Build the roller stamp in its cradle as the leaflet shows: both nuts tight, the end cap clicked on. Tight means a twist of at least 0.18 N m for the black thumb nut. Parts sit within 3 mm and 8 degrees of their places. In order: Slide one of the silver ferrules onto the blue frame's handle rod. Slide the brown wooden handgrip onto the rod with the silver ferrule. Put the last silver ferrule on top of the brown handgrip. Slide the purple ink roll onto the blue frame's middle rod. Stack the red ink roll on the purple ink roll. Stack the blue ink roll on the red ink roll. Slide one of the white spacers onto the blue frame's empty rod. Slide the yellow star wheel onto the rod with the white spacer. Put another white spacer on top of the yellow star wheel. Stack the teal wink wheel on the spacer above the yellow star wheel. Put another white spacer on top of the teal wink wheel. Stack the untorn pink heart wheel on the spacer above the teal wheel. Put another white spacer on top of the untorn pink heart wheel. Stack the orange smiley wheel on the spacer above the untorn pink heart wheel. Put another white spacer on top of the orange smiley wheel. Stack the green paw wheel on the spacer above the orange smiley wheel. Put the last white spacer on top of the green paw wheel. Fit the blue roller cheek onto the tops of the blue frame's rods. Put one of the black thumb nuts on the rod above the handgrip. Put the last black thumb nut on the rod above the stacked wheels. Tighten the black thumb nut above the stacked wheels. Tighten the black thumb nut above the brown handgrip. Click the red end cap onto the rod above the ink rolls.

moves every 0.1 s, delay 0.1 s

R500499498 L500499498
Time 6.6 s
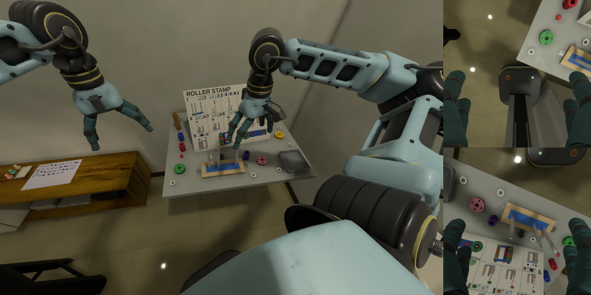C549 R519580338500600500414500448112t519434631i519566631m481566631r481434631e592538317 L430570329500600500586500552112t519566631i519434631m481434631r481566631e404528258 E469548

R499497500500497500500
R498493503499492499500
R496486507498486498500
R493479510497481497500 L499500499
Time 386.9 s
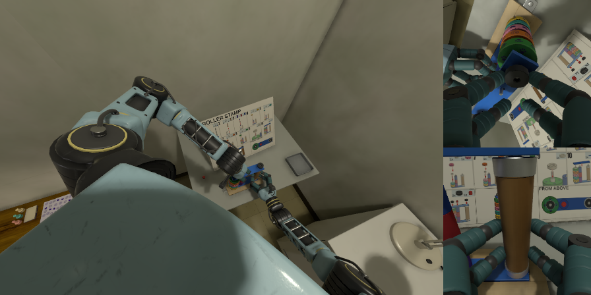C558 R542682324466514593594500534025t519478630i519520630m481519629r481480630e567612228 L515654318523595524428500570022t518519631i519480631m481486629r481515629e442574342 E539558

L502500492500572500500t500493498i499510497m500502499r500497499e491472505
L500500491500572500500t500495498i499508497m500498500r500502500
L499499492500572500500t501496499i499506498m500495502r500505502e507477506
L497500492500572500500i499504499m500495502r500505502e511485505
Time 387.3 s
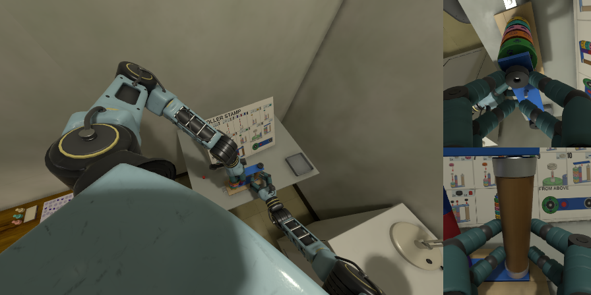C558 R542682324466514593594500534025t519478630i519520630m481519629r481480630e567612228 L516654315532595498506500600022t518519631i519481631m481490628r481510628e438565344 E539558

L496500493499572500500i499505499m500497501e518487506
L494499494499572500500t500494498i499506498m500501500r500499500
L494499494499568500500t500496499i499505499m500501500r500499500
L496499495499549500500t500499500i500502500
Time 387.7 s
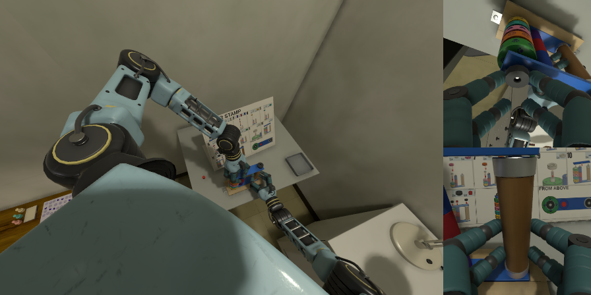C558 R542682324466514593594500534025t519478630i519520630m481519629r481480630e567612228 L515654312519595475579500561022t519519631i519481631m481486630r481515630e443560345 E539558

Lt500501500i500499500m500498500r500502500
L498500498t500504500i500497500m500496500r500504500
Lt500506500i500495499m500494500r500506500
Lt500506500i500495500m500492501r500508501
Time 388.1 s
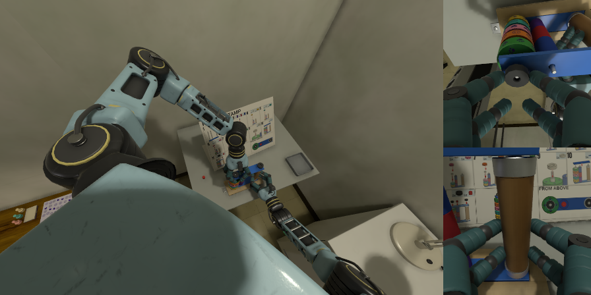C558 R542682324466514593594500534025t519478630i519520630m481519629r481480630e567612228 L513653311507595468597500522026t519521631i519479632m481485630r481515630e448559346 E539558

Lt500503500i500497500m500492501r500507501
Li500499500r500506501
hold
hold
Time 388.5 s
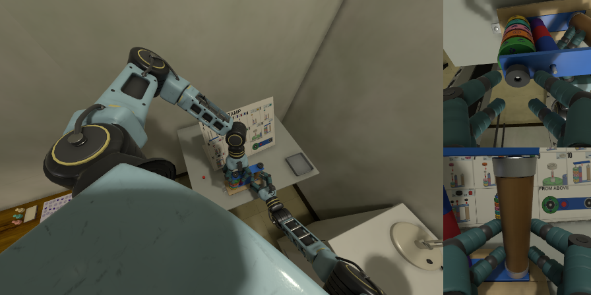C558 R542682324466514593594500534025t519478630i519520630m481519629r481480630e567612228 L513654311507595468597500522035t519526631i519475631m481477631r481523631e448559346 E539558

L502499500500476500500
L505499502501452499500t499499500
L506499503501435499500
L505499504500430499500
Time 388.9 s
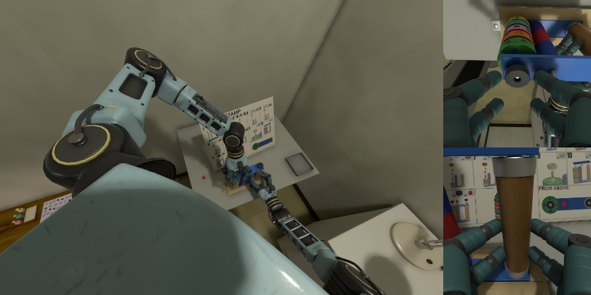C558 R541682324466514593594500534025t519478630i519520630m481519629r481480630e567612228 L514654312514595471590500544035t519526631i519475631m481476631r481525631e445560346 E539558

L504499504499428499500
L504499505499428499500
L502499506500428499500e494521494
L501499507500427499500e504523495
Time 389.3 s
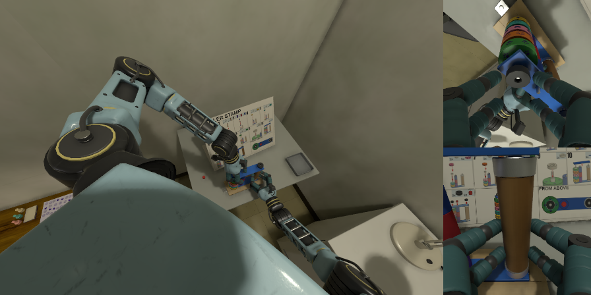C558 R542682324466514593594500534025t519478630i519520630m481519629r481480630e567612228 L516653314531595491527500596034t518525631i519475631m481475631r481525631e437564343 E539558

L499499507501427499500e510524497
L497500506501427500500e518527497
L495499505501428500500e523528496
L494499504501428500500e526528495
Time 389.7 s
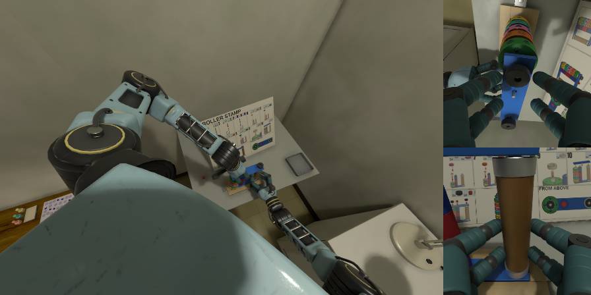C558 R542682324466514593594500534025t519478630i519520630m481519629r481480630e567612228 L516654317527595518445500583034t518525631i519475631m481475631r481525631e439572342 E539558

L493499502501428500500e527527493
L492500500500427500500e526526491
L492500498500427500500e523525490
L492500497500428500500e520524488
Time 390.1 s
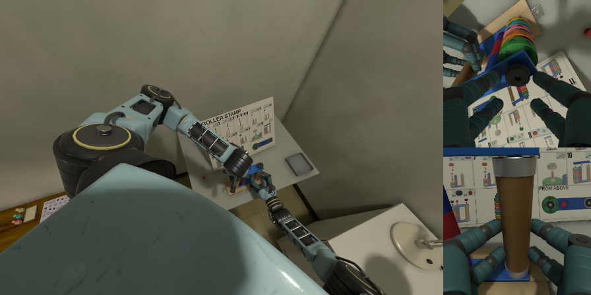C558 R542682324466514593594500534025t519478630i519520630m481519629r481480630e567612228 L513653319505595532401501512034t518525631i519475631m481475631r481525631e447582340 E539558

L493499495500428501500e515522488
L493499494500428501500e510520488
L494500493500428500500e506519488
L495500492501429500500e501515490
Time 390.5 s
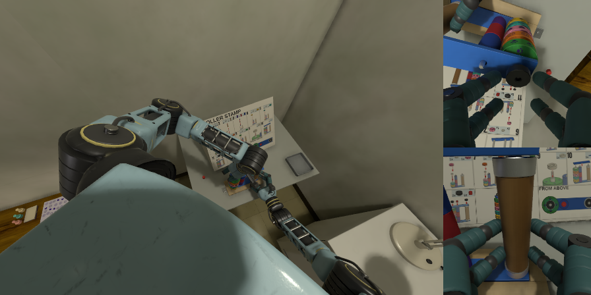C558 R542682324466514593594500534025t519478630i519520630m481519629r481480630e566612228 L510653318478595523427500432034t518525631i519475631m481475631r481525631e453589336 E539558

L497500491501429500500e498507495
L499499491500433501500t500495500i500506500m500504500r500496500e495504496
L500499494500452500500
L500499497500475500500t500494500m500504500r500496500
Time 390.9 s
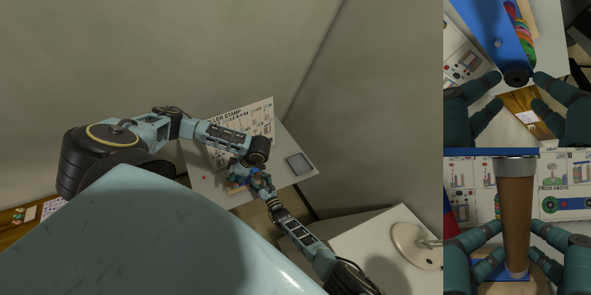C558 R542682324466514593594500534025t519478630i519520630m481519629r481480630e567612228 L508654315468595499502500400032t518524631i519476631m481476631r481524631e452593333 E539558

Li500501500m500504501r500496501
Lt500491497i500515495m500513496r500487496
Lt500482492i500528487m500525489r500474489
L500500499500504500500t500481491i500531485m500526487r500474487
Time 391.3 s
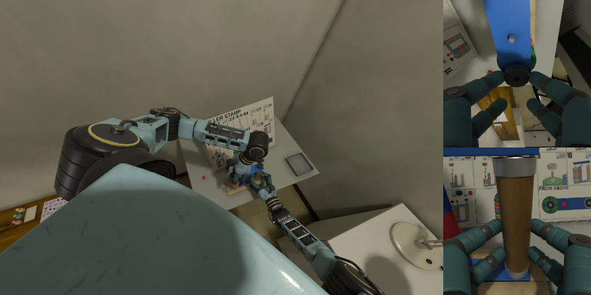C558 R542682324466514593594500534025t519478630i519520630m481519629r481480630e566612228 L508654314469595492524500403023t518519631i519479631m481482631r481518631e451594333 E539558

L500500502500524500500t500486494i500523490m500511494r500488494
L500499504500547500500t500491497i500517494m500501500r500499500
L501499506501564500500t500493498i500514495m500497501r500503501
L502499506501570500500t500494498i500512496m500496502r500504502e507485511
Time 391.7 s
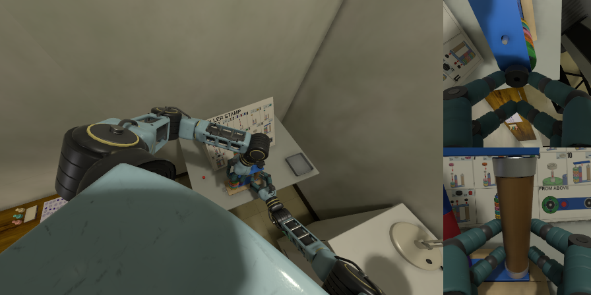C558 R542682324466514593594500534025t519478630i519520630m481519629r481480630e566612228 L508654315468595500501500400021t518518630i519481631m481494626r481506626e453593333 E539558

L504499506500571500500t501494498i500510496m500496501r500505501e503483512
L505499505500572500500t501495499i500509497m500496502e498481512
L506500504500572501500t500494498i500510497m500498501e493481511
Rt500517494i501471485m501475489r501529485 L507500502500572500500t500491497i500514495m500503499r500497499e489478511
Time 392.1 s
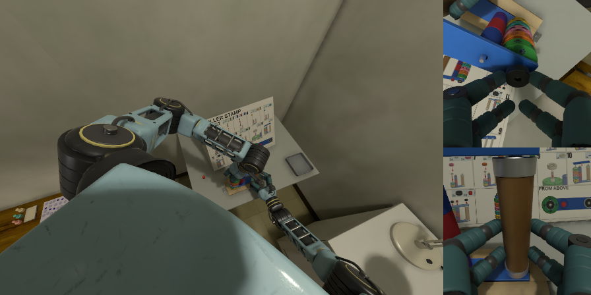C558 R542682324466514593594500534025t519478630i519520630m481519629r481480630e567612228 L510653318479595524426501433022t519519631i519481631m481490628r481510628e454587337 E539558

L507500500500571501500t500489496i500516494m500506497r500494498
L507499499500571500500t500487496i500518493m500508497r500492497
L507499497500571500500
L506499496500572500500t500488497i500517494m500503499r500497499
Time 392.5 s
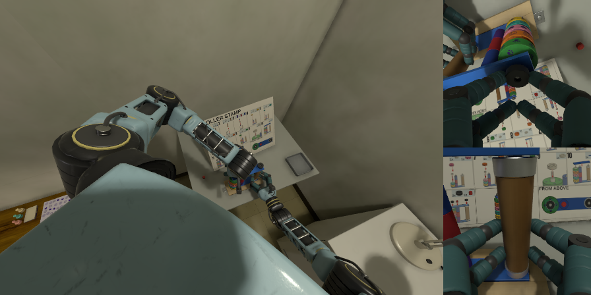C558 R542682324466514593594500534025t519478630i519520630m481519629r481481630e567612228 L513654319504595532401500513021t519519630i519481631m481493626r481507626e449580341 E539558

L506500494500572500500t500490497i500516495m500501500r500499500e476472506
L505500493500572500500t500491498i500514496m500499501r500501501e479471505
L503500492500572500500t500493498i500512496m500496501r500503501e484470505
L502500492500572500500t500494499i501510497m500495502r500505502
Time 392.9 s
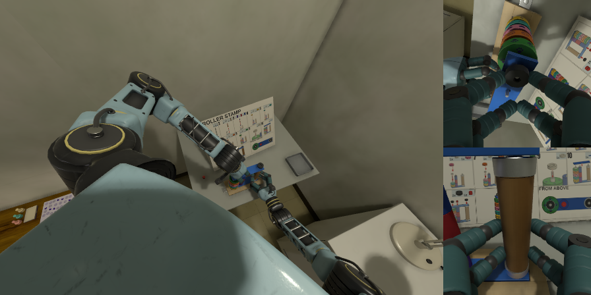C558 R542682324466514593594500534025t519478630i519520630m481519629r481481630e567612228 L516654317527595518445500583021t519518631i519481631m481493627r481507627e441571343 E539558

L500500492500572500500t500495499i501507498m500494502r500506502
L498500492500572500500t500496499i501506498m500494502r500506502e505481504
L497500493500571500500t500496499i501505499e507490503
L496500493500572500500e513494504
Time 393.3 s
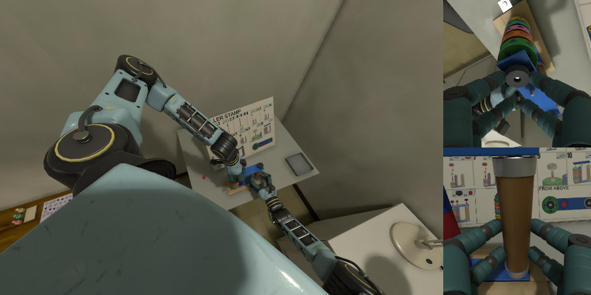C558 R542682324466514593594500534025t519478630i519520630m481519629r481481630e567612228 L516654314531595492527500596022t519519631i519481631m481487629r481513629e439562344 E539558

L495500493499572499500t500494498i501509497m500501499r500499499
L494499494499569500500t500495498i501508497m500502499r500498499
L495499496499549500500t500498500i500503500m500501500r500499500
L497499497500526500500t500502500i500499500m500498500r500502500
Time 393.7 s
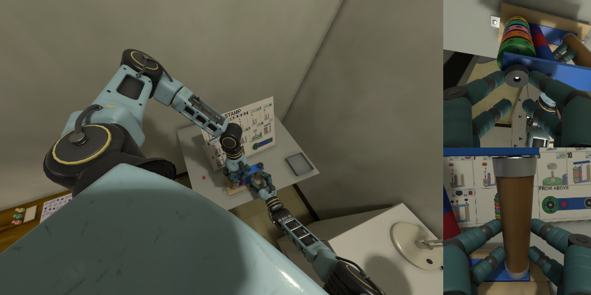C558 R542682324466514593594500534025t519478630i519520630m481519629r481481630e567612228 L514653312514595471590500544022t519519631i519481631m481486629r481514629e445560346 E539558

Lt500504500i500496500m500495501r500505501
Lt500505500i500495500m500493501r500507501
L500500499t500505500i500495499m500492501r500508501
L500500499500500500500t500503500i500497500m500493501r500507501
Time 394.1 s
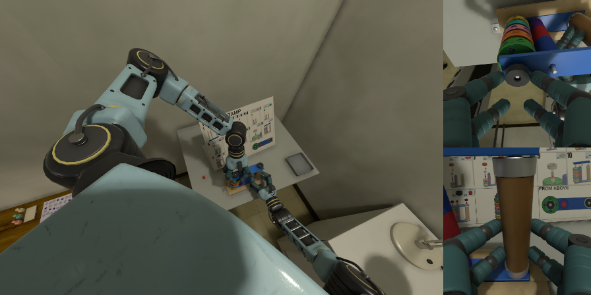C558 R542682324466514593594500534025t519478630i519520630m481519629r481481630e567612228 L513653311507595468597500522029t519523631i519477631m481483629r481517629e447560346 E539558

Lt500501500m500495501r500505501
hold
Lm500498501r500502501
hold
Li500501500
hold
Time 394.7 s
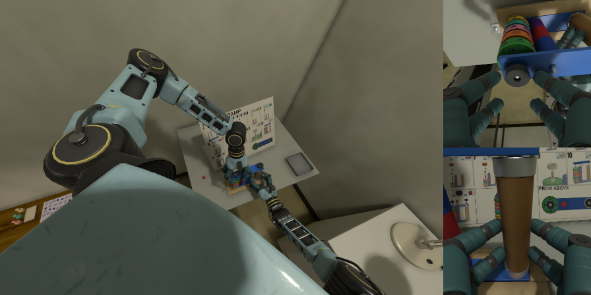C558 R542682324466514593594500534025t519478630i519520630m481519629r481481630e567612228 L513653311507595468597500522035t519525631i519475631m481475631r481525631e447560346 E539558

hold
L502500500500476500500
L505500501500452500500
L506499503500434500500
L505499504500430500500
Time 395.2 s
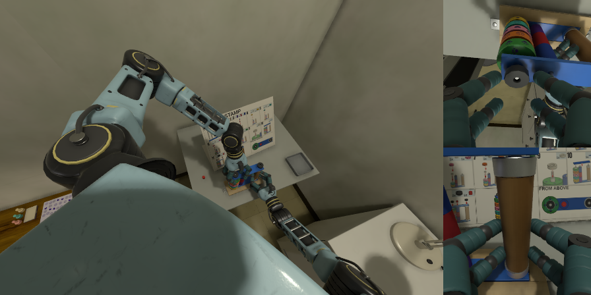C558 R541682324466514593594500534025t519478630i519520630m481519629r481481630e567612228 L514654312517595473585500553034t519525631i519475631m481475631r481525631e444560345 E539558

L504499505500429500500
L503499505500428499500
L502499506500428499500
L500499506500427499500e502522495
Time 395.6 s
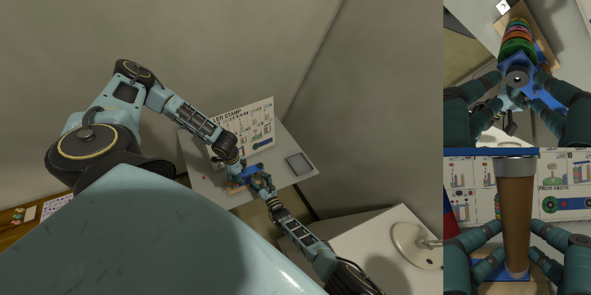C558 R542682324466514593594500534025t519478630i519520630m481519629r481481630e567612228 L516653314531595494517500599034t519525631i519475631m481475631r481525631e437565343 E539558

L498499507501428499500
L497500506501428499500
L496500505501428500500
L494500503501427500500
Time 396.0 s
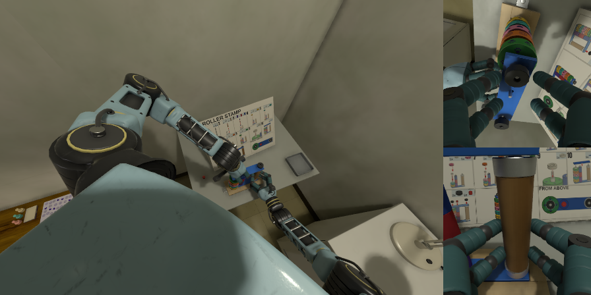C558 R542682324466514593594500534025t519478630i519520630m481519629r481481630e567612228 L515654318525595520437500577034t519525631i519475631m481475631r481525631e439573342 E539558

L493499502501428500500e528527493
L492499500501428500500e527524492
L492499499500428500500e525522491
L492500497500428501500
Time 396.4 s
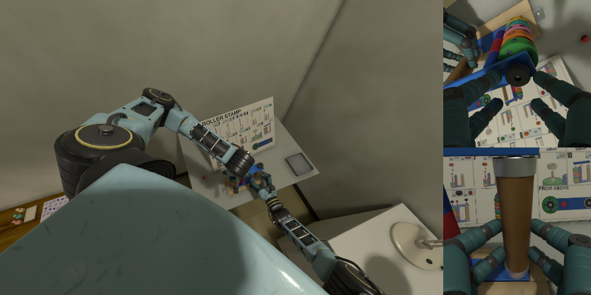C558 R542682324466514593594500534025t519478630i519520630m481519629r481481630e567612228 L513654319501595532400501502034t519525631i519475631m481475631r481525631e447582339 E539558

L492500495500428501500
L493500493500429501500
L494500492501429500500
L495500492501429500500e503511492
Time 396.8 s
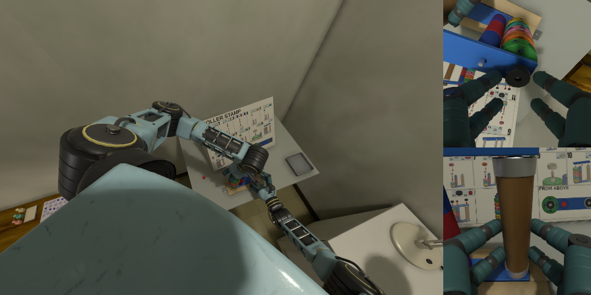C558 R542682324466514593594500534025t519478630i519520630m481519629r481481630e567612228 L509654318476595521433500426034t519525631i519475631m481475631r481525631e452590335 E539558

L497499492501429500500e499505496
L499499492500428500500e494504497
L501499491500428500500e488507494
L502500492500432500500t500495500i500506500m500505500r500495500
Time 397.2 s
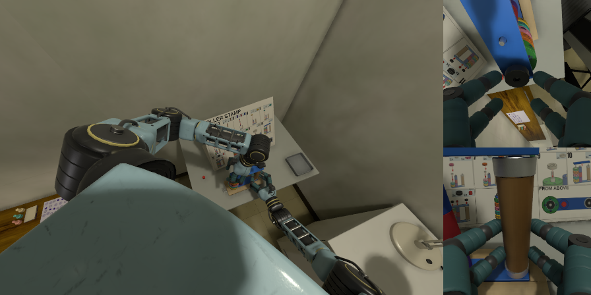C558 R542682324466514593594500534025t519478630i519520630m481519629r481481630e566612228 L508654315468595496513500401034t519525631i519475631m481475631r481525631e452594333 E539558

L501500494500453500500
L500500497500476500500t500495500m500505500r500495500
Lt500495500i500506500m500505500r500495500
Lt500497500i500501500m500505500r500495500
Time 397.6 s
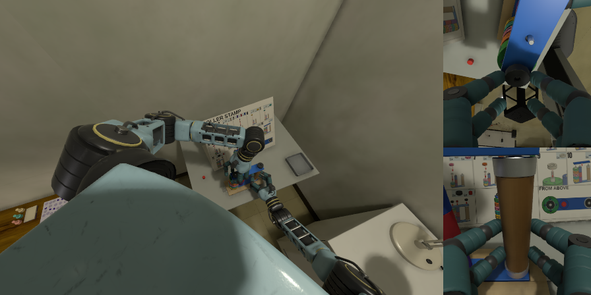C558 R542682324466514593594500534025t519478630i519520630m481519629r481481630e567612228 L509654313474595480560500420025t519521631i519480631m481480631r481520631e448596331 E539558

L500499499500500500500t500500499m500505500r500495500
Lt500501500m500505500r500495500
Lm500505500r500495500
Lm500505500r500495500
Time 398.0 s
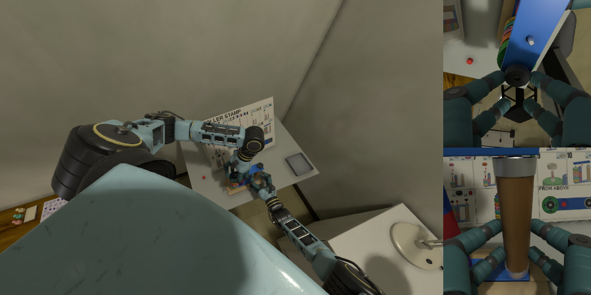C558 R542682324466514593594500534025t519478630i519520630m481519629r481481630e567612228 L509654313474595480561500421025t519521631i519480632m481485631r481514631e447596331 E539558

Lm500505500r500495500
Lm500505500r500495500
Lm500505500r500495500
Lm500505500r500495500
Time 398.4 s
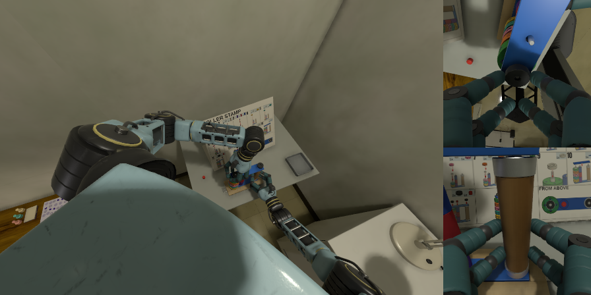C558 R542682324466514593594500534025t519478630i519520630m481519629r481481630e567612228 L509654313474595480561500421025t519521632i519480632m481491631r481509631e447596331 E539558

Lt500493497i500511496m500508496r500492496
Lt500480492i500529486m500525484r500476484
Lt500470484i500543472m500537469r500463469
L500499499500504500500t500469482i500545467m500539465r500461465
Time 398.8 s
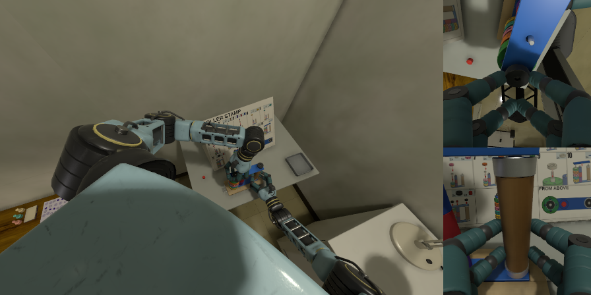C558 R542682324466514593594500534025t519478630i519520630m481519629r481481630e567612228 L509654313474595480561500421020t519518630i519482631m481495630r481505630e447596331 E539558

L499499501500524500500t500470483i500545468r500462466
L498499503501547500500m500538466
L498499506501565500500t500471484i500545467
L499499507500572500500
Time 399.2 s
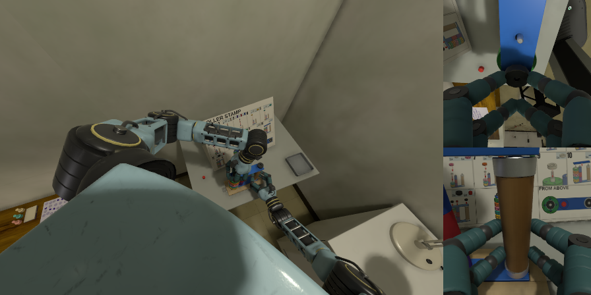C558 R542682324466514593594500534025t519478630i519520630m481519629r481481630e567612228 L509654314469595490531500405019t519517629i519482631m481495630r481505630e450595331 E539558

L501499507500573500500e512485512
L503499507500573500500e507482513
L504499506500573500500
L506499505500573500500
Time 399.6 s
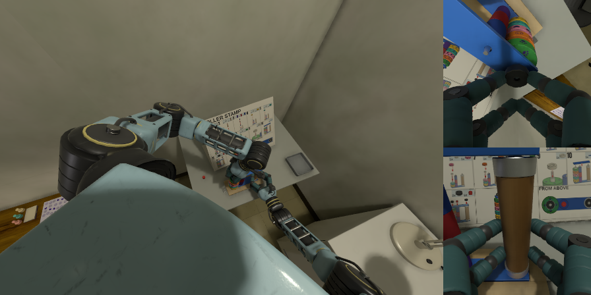C558 R542682324466514593594500534025t519478630i519520630m481519629r481481630e567612228 L509654317473595518447501415019t519517630i519482631m481495630r481505630e454591335 E539558

L507499503500573501500
L508499502500573501500e488478512
L508499500500573501500e483475512
L508499498500573500500e478473511
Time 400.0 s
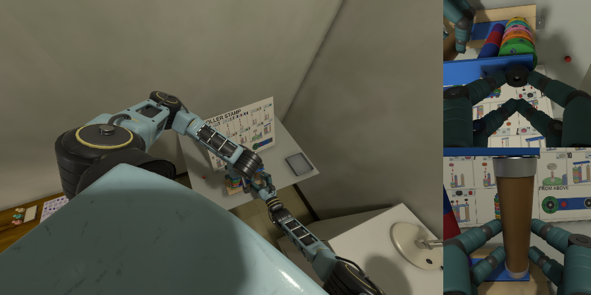C558 R542682324466514593594500534025t519478630i519520630m481519629r481481630e567612228 L512654319496594533401500486019t519517630i519482631m481495630r481505630e452584339 E539558

L507499497500573500500e475473508
L506499495500573500500e474472507
L505499494500573501500
L504499492500573501500
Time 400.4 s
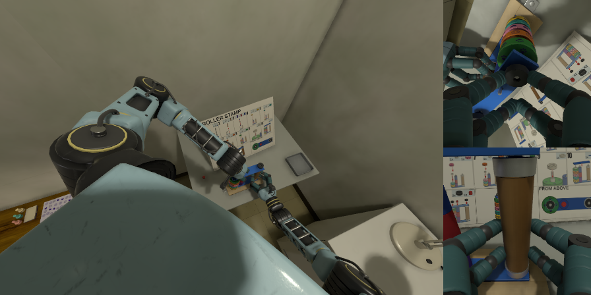C558 R542682324466514593594500534025t519478630i519520630m481519629r481481630e567612228 L515654318522594525426500567019t520517629i519482631m481495630r481505630e444575342 E539558

L502499491500573501500
L501499492499570500500
L501499494499550499500
hold
